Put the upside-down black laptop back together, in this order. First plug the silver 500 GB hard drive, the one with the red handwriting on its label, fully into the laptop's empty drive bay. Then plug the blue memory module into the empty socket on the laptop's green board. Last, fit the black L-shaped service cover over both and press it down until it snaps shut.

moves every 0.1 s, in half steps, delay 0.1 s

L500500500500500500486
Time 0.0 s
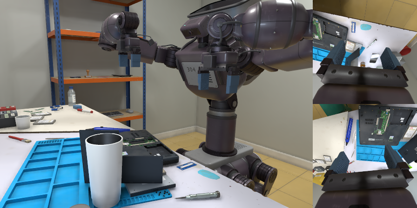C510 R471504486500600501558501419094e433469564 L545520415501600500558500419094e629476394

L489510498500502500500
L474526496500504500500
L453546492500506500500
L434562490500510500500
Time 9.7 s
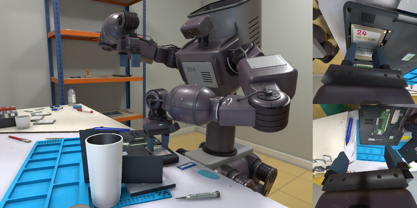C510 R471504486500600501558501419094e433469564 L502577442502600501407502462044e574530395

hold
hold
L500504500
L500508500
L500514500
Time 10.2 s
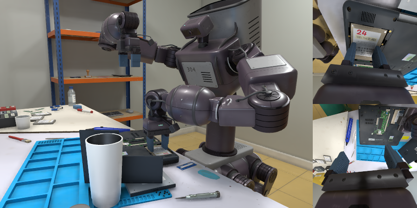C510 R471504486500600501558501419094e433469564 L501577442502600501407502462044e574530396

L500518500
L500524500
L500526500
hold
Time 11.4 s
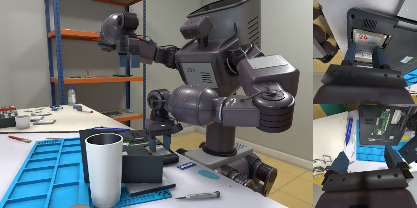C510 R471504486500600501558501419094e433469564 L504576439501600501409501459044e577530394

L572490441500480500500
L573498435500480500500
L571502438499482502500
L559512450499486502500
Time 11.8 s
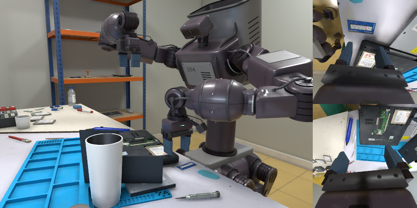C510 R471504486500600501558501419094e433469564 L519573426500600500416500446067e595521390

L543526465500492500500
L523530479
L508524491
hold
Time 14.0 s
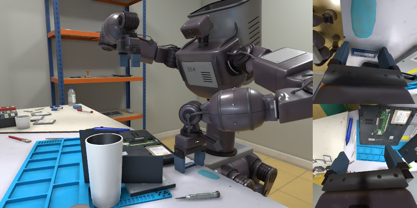C510 R471504486500600501558501419094e433469564 L528584420500600501419501441075e607520391

hold
L500504500500500500497
hold
L500504500502500501497
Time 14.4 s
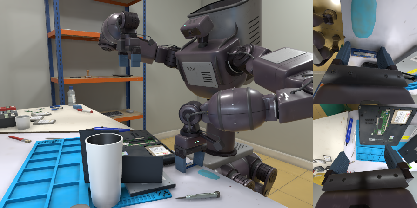C510 R471504486500600501558501419094e433469564 L528584420500600500419501441069e607520390

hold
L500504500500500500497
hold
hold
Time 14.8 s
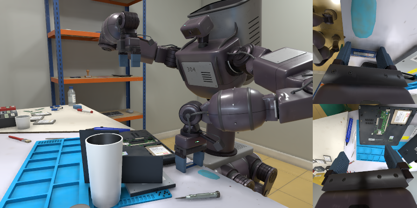C510 R471504486500600501558501419094e433469564 L528584420500600501419501441067e607520390

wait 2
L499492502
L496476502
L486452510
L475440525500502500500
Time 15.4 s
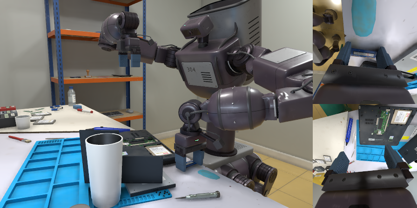C510 R471504486500600501558501419094e433469564 L527581420500600501419501441067e606518390

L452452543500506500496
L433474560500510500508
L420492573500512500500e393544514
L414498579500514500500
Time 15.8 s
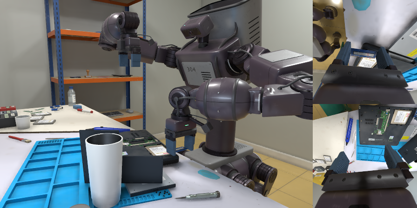C510 R471504486500600501558501419094e433469564 L518573428500600501417501445068e596521390

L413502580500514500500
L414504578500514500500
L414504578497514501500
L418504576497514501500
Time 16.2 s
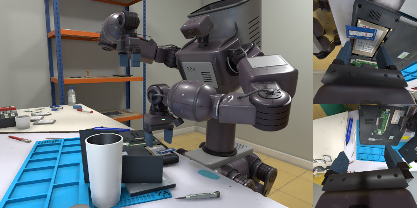C510 R471504486499600501558501419094e433469564 L500573445501600500412501453068e572530396

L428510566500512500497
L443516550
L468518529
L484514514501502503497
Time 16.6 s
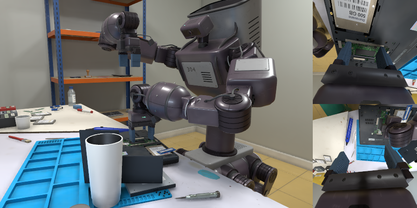C510 R471504486499600501558501419094e433469564 L485575458501600499408501461063e553534406

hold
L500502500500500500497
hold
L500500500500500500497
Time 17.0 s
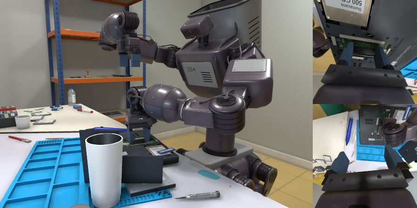C510 R471504486500600501558501419094e433469564 L483577460500600499408500461057e551535407

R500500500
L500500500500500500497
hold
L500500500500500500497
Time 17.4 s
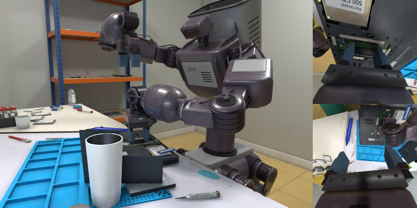C510 R471504486500600501558501419094e433469564 L483576460500600499408500461051e551535407

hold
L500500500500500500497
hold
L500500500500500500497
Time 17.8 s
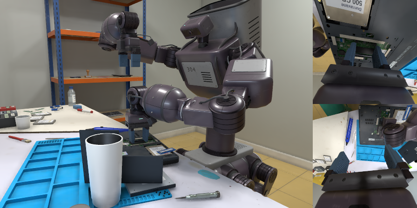C510 R471504486500600501558501419094e433469564 L483576460500600499408500461045e551535407

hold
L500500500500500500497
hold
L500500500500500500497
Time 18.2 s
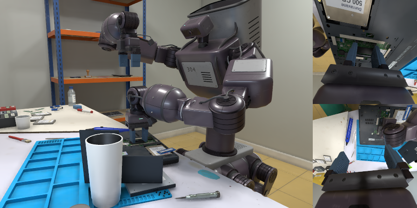C510 R471504486500600501558501419094e433469564 L483576460500600499408500461039e551535407

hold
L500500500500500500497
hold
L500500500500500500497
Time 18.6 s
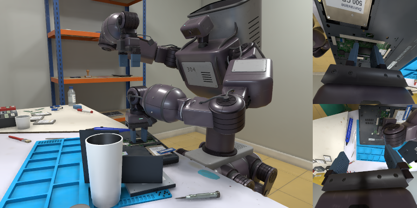C510 R471504486500600501558501419094e433469564 L483576460500600499408500461033e551535407

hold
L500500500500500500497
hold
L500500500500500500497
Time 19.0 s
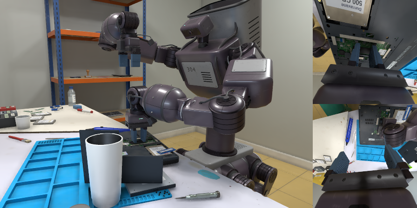C510 R471504486500600501558501419094e433469564 L483576460500600499408500461027e551535407

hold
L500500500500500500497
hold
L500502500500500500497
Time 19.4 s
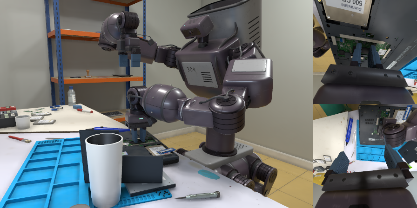C510 R471504486500600501558501419094e433469564 L483576460500600499408500461021e551535407

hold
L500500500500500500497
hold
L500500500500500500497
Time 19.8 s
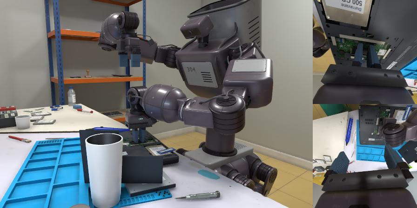C510 R471504486500600501558501419094e433469564 L483577460500600499408500461015e551535407

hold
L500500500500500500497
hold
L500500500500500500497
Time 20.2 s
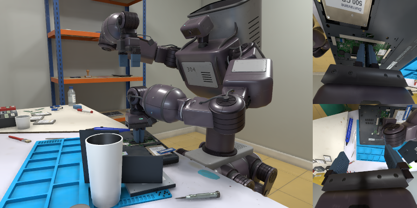C510 R471504486500600501558501419094e433469564 L483577460500600499408500461007e551535407

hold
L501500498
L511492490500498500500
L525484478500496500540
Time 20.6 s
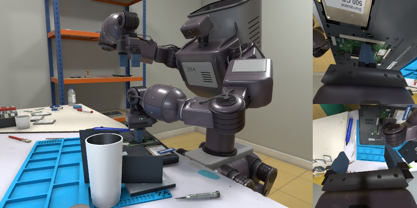C510 R471504486500600501558501419094e433469564 L483577460500600499408500461000e551535407

L549480455500494500540
L568480436500492500540
L581482426500490500540
L582482424502488501540
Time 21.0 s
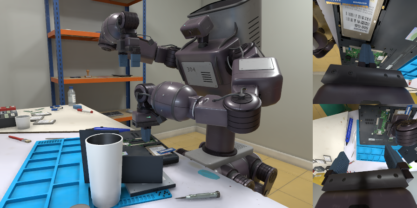C510 R471504486500600501558501419094e433469564 L494572450500600499410500457011e567531398

L575488431503490499540
L565498441500494500540
L542508462498496499530
L520512482
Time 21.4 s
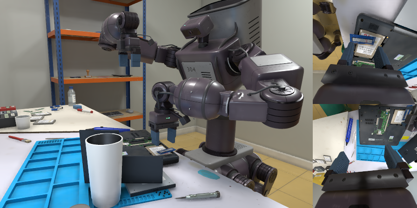C510 R471504486500600500558501419094e433469564 L508570437500600500413500451062e582526392

L506510494
hold
hold
hold
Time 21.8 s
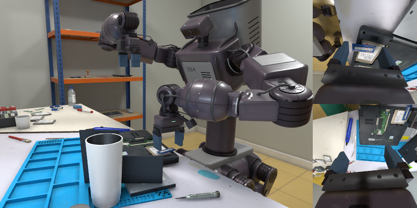C510 R471504486500600501558501419094e433469564 L511572435500600500413500450077e586525392

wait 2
L497504505502500497500
L495510511505500496500
L494516513506500494500
L495518511504500493500
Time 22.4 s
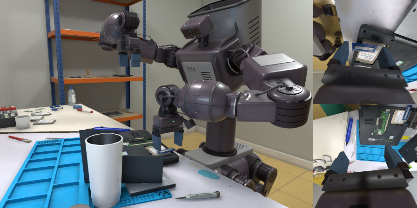C510 R471504486500600501558501419094e433469564 L510573436502600501413502451077e585526392

L496516507503500495500
L498514503
L500512500
L500508500
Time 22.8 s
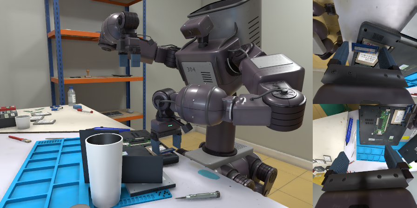C510 R471504486500600501558501419094e433469564 L509576437505600504413506451077e583529393

R500500500 L500504500
hold
hold
L500504500501500498497
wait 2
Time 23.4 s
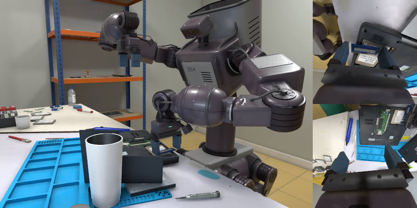C510 R471504487500600501558501419094e433469564 L509577437505600503413506450077e583529394

hold
L500504500500500500497
hold
L500504500501500498497
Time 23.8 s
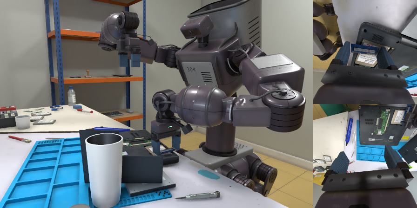C510 R471504486500600501558501419094e433469564 L509577437505600503413506450071e583529394

hold
L503502499501502498497
hold
L502504501
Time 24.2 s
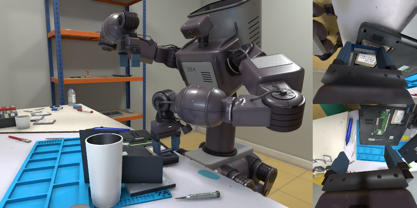C510 R471504486500600501558501419094e433469564 L509577437505600503413506451067e582529394

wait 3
L502492501
L497480505
L480472518
L461474537501502503500
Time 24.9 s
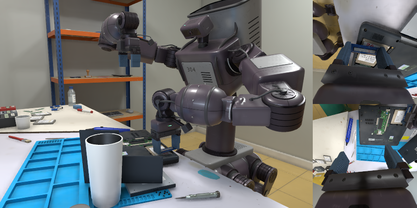C510 R471504486500600501558501419094e433469564 L509575438506600503413506451067e582529393

L439486557501506503500
L426496570498510503500
L421502576497512505500
L422504574497512505500
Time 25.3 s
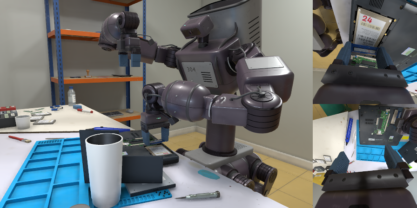C510 R471504486500600501558501419094e433469564 L498572448504600503411505455067e567532398

L433512562498508503500
L447518547499506502500
L470518526
L488512512
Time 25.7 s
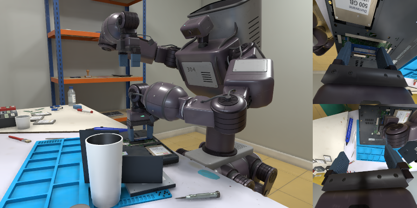C510 R471504487500600501558501419094e433469564 L484574462502600501408502461067e550535408

L498508503
hold
hold
hold
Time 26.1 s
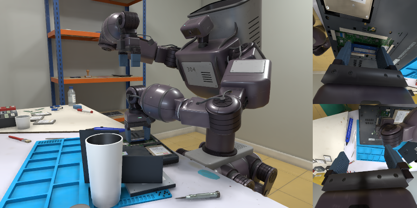C510 R471504487500600501558501419094e433469564 L482576463502600501408502461067e549536409

hold
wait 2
L500502500499500502500
hold
L501504498
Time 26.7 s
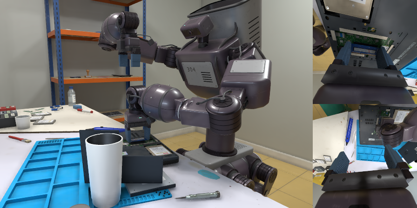C510 R471504486500600501558501419094e433469564 L482576463501600501408501461067e549536409

L501504498501498503500
L500506500
L500506500500500500500
L500506500
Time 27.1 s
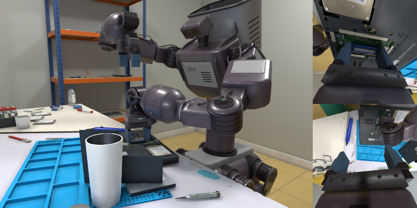C510 R471504486500600501558501419094e433469564 L482577463499600501408500460067e550537409

L500506500
hold
hold
L500500500
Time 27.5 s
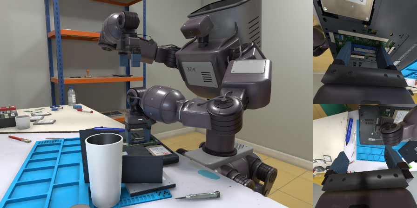C510 R471504487500600501558501419094e433469564 L482578463500600501408500461067e550537409

hold
hold
hold
hold
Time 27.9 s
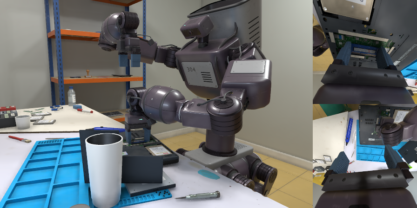C510 R471504486500600501558501419094e433469564 L482578463500600501408500461067e550537409

hold
hold
hold
hold
L499500502
hold
L497502501
hold
L499502502
L500500500
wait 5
L499500502500500500506
hold
hold
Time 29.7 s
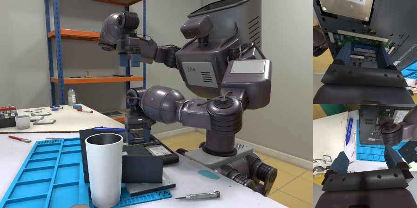C510 R471504486500600501558501419094e433469564 L482578463500600500408500461067e550537409

hold
L500500500
hold
hold
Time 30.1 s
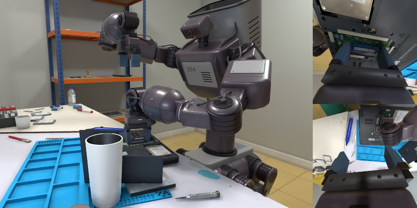C510 R471504486500600501558501419094e433469564 L482578463500600500408500461073e549537409

L500498500
L501498498500500500463
L502496497
L503498495
L503498495
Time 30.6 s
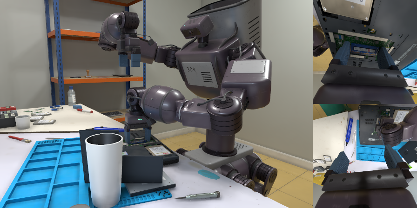C510 R471504486500600501558501419094e433469564 L482577463500600500408500461073e550537409

L504500493498502499500
L501500494
L500502496
hold
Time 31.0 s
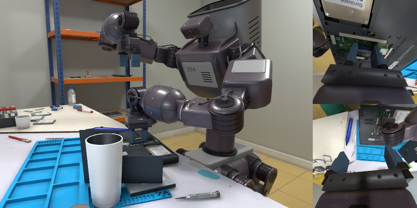C510 R471504486500600501558501419094e433469564 L482577462500600500408500461036e550536408

hold
hold
L500504500
L500508500
L500512500
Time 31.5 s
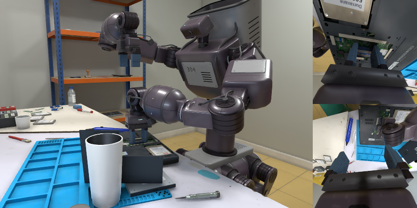C510 R471504486500600501558501419094e433469564 L482578461500600500408500461036e551537408

L500520500
L500526500
L500534500
L500538500
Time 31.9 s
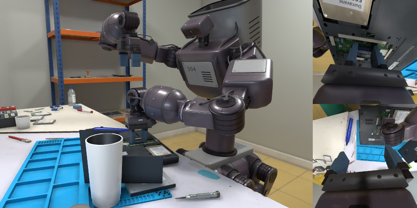C510 R471504487499600500558501419094e433469564 L482578461500600500408500462036e551537409

L500540500
L500542500
L500540500
hold
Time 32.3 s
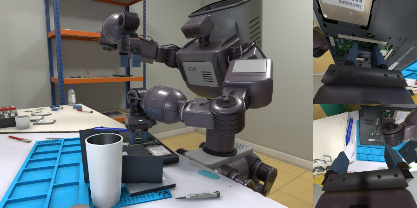C510 R471504487500600501558501419094e433469564 L482578461500600500408500462036e551537409

hold
L500522500
L502502497501498498500
L510474480505490503500
L521448459508482510500
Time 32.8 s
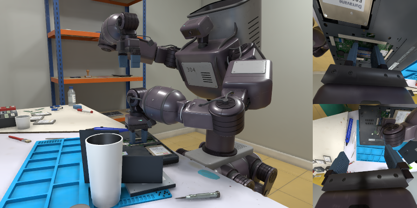C510 R470505486500600501558501419094e433470564 L483578461501600501408501461036e551537408

L534436434513470517500
L543448416518462520506
L546460404521456523500
L546466399523452524500
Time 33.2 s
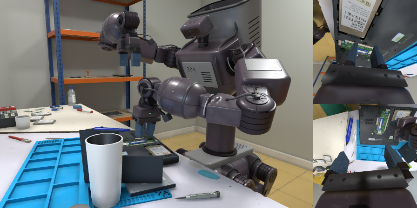C510 R471504487499600500558501419094e433469564 L490566446486599510420495440036e567533399

L548468400524450526500
L547472397525450527500
L548474396525450527500
L546474395525448527500
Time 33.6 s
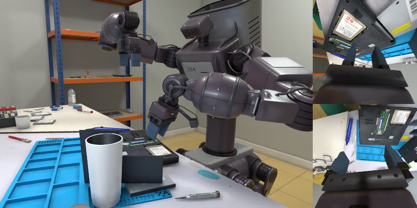C510 R471504486499600500558501419094e433469564 L501558421459590518452496412042e603526392

L548472396525448527500
L545474396524450526500
L535484397520454524500
L522498403518462520500
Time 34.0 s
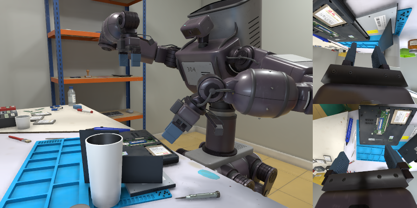C510 R471504487499600500558501419094e433469564 L509552402439578514483505402042e622521394

L507512417514472516500
L493522435508482510500
L486524461504490505500
L486518484
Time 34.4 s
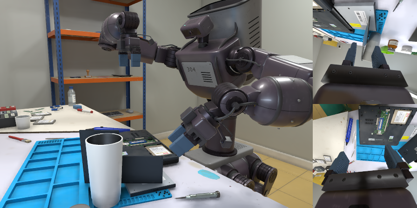C510 R471504486500600500558501419094e433469564 L510555386430570509500513401042e629523397

L492510497
hold
hold
hold
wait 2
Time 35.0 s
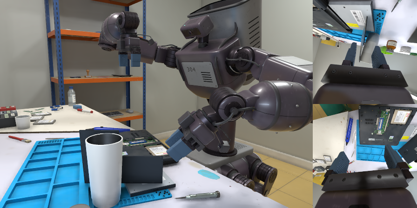C510 R471504486500600500558501419094e433469564 L509556385429570508501513401042e627525397

L492508502
L482518506502502501500
L471528508
L465536507503500499493
L464538506
